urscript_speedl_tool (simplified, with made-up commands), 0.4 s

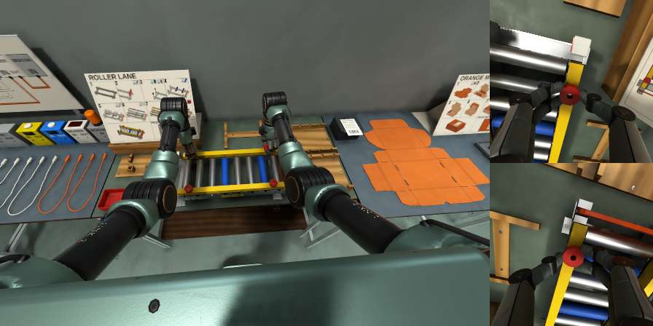R 100 629 510, 0 100 0, 39 0 -92, 21, tips 0 -19 145, 12 20 146, -12 19 146. L -234 630 485, 0 100 0, -24 0 97, 20, tips 0 18 144, 12 -18 146, -12 -18 146. Base. Camera 731, 0 83 56, 100 0 0

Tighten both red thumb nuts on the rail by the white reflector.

right: speedl(in_tool([0.001, -0.001, 0.000, 0.01, 0.00, -0.23]), a=5)
right: rq_move(212)
right: set_thumb([0.000, -0.088, 0.047])
right: set_index([0.000, 0.072, 0.030])
right: set_middle([0.000, 0.066, 0.027])
left: speedl(in_tool([0.000, 0.000, 0.000, 0.00, -0.01, -0.24]), a=5)
left: rq_move(215)
left: set_thumb([0.000, 0.081, 0.043])
left: set_index([0.000, -0.065, 0.028])
left: set_middle([0.000, -0.068, 0.028])
set_base([0.000, 0.000, 0.000])
